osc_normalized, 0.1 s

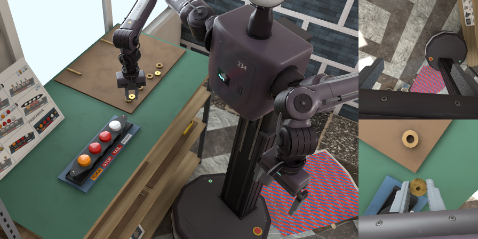R 283 -383 102, 0 0 -100, -89 45 0, 26. L 340 382 409, 0 0 -100, 0 -100 0, 110. Base. Camera 889 632 1247, -44 -51 -74, -79 61 5

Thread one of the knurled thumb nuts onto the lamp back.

[0.107, 0.064, 0.022, 0.001, 0.001, 0.221, 0.64, 0.003, 0.001, -0.001, 0.000, 0.000, 0.000, -1.00, 0.000, 0.000, 0.000]
